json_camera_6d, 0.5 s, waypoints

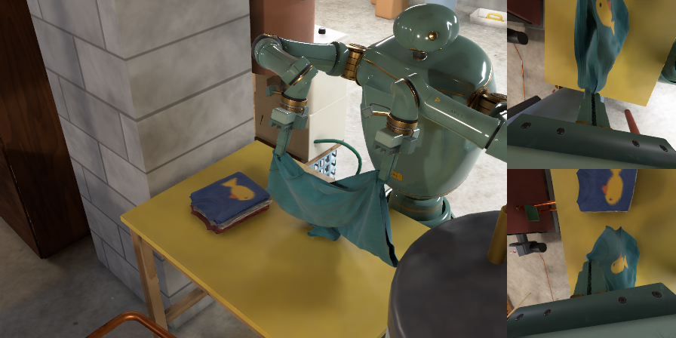R 73 -51 1424, -20 87 45, 57 -26 78, 3. L 318 12 1297, -15 86 48, 74 -23 63, 4. Base. Camera 1098, -3 -82 -58
{"right": {"position": [0.073, -0.051, 1.424], "rotation": [-0.795, -0.412, 0.446, 0.572, -0.264, 0.777], "gripper": 0.003}, "left": {"position": [0.318, 0.012, 1.297], "rotation": [-0.654, -0.452, 0.607, 0.742, -0.226, 0.631], "gripper": 0.004}, "base": [0.000, 0.000, 0.000]}

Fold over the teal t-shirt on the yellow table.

{"right": {"position": [0.039, -0.118, 1.401], "rotation": [-0.719, -0.464, 0.518, 0.635, -0.136, 0.760], "gripper": 0.000}, "left": {"position": [0.272, -0.014, 1.237], "rotation": [-0.648, -0.470, 0.599, 0.715, -0.106, 0.691], "gripper": 0.000}, "base": [0.000, 0.000, 0.000]}
